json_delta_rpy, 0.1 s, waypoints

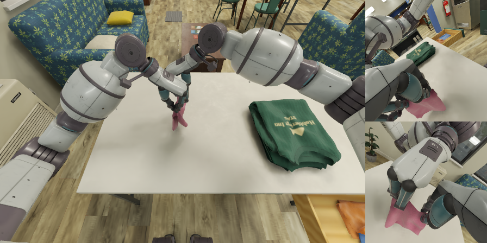R 661 22 981, 0 2 -100, 6 100 2, 0, tips 22 41 153, 31 60 154, 5 59 154. L 565 29 987, 0 -3 -100, 6 100 -2, 0, tips 20 -51 153, 30 -62 154, 5 -62 155. Base. Head 0 55. Camera 190 0 1426, 57 0 -82, 0 -100 0

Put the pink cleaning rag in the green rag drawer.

{"right": {"position": {"x": -35.9, "y": 5.9, "z": -2.5}, "rotation": {"roll": 0.1, "pitch": 0.4, "yaw": -2.0}, "thumb": {"thumb_x": 1.4, "thumb_y": 18.5, "thumb_z": -5.0}, "index": {"index_x": -1.8, "index_y": -9.9, "index_z": -3.6}, "middle": {"middle_x": 0.8, "middle_y": -3.4, "middle_z": -2.0}}, "left": {"position": {"x": -35.6, "y": 7.1, "z": -2.0}, "rotation": {"roll": -0.1, "pitch": 0.2, "yaw": -1.6}, "thumb": {"thumb_x": 3.2, "thumb_y": -16.3, "thumb_z": -6.0}, "index": {"index_x": -0.6, "index_y": 9.4, "index_z": -3.9}, "middle": {"middle_x": 1.0, "middle_y": 6.7, "middle_z": -3.6}}, "base": {"forward": -0.2, "left": -0.3, "turn_left": 0.0}, "head": {"pan": 0.0, "tilt": -0.1}}
